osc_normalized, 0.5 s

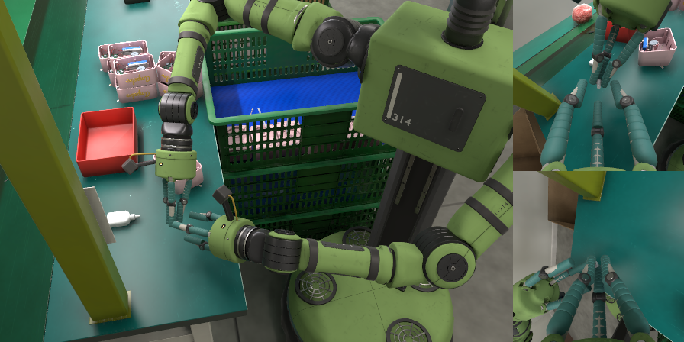R 448 -363 93, 57 31 -76, 6 -94 -34, 10. L 450 -322 101, 6 -94 -34, -98 -12 17, 42. Camera 829 108 867, -56 -39 -73, -56 83 0

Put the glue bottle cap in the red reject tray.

[-0.198, -0.568, 0.015, -0.452, 0.118, 0.203, 0.83, -0.026, 0.354, 0.132, 0.000, 0.000, 0.000, -0.85]
